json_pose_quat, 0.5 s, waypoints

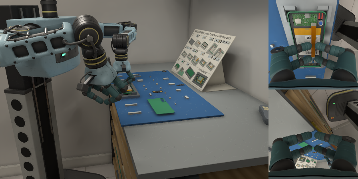R 418 -321 139, 7 33 -94, -98 19 0, 4, tips 19 -10 109, 19 10 109, -19 9 109, -19 -10 109. L 326 113 34, 0 0 -100, -91 -41 0, 6, tips 19 11 109, 19 -11 109, -19 -11 109, -19 11 109. Base. Camera 651 -918 401, -23 91 -33, 97 24 -1
{"right": {"position": [0.418, -0.321, 0.139], "rotation": [0.134, -0.628, 0.759, 0.109], "gripper": 0.004, "thumb": [0.019, -0.010, 0.109], "index": [0.019, 0.010, 0.109], "middle": [-0.019, 0.009, 0.109], "ring": [-0.019, -0.010, 0.109]}, "left": {"position": [0.326, 0.113, 0.034], "rotation": [0.001, 0.841, -0.542, -0.001], "gripper": 0.006, "thumb": [0.019, 0.011, 0.109], "index": [0.019, -0.011, 0.109], "middle": [-0.019, -0.011, 0.109], "ring": [-0.019, 0.011, 0.109]}, "base": [0.000, 0.000, 0.000]}

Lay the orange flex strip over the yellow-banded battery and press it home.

{"right": {"index": [0.019, 0.011, 0.109], "middle": [-0.019, 0.010, 0.109]}, "left": {"position": [0.324, 0.116, 0.035], "rotation": [-0.014, 0.840, -0.542, -0.022], "gripper": 0.000, "thumb": [0.019, 0.006, 0.109], "index": [0.019, -0.006, 0.109], "middle": [-0.019, -0.006, 0.109], "ring": [-0.019, 0.006, 0.109]}}
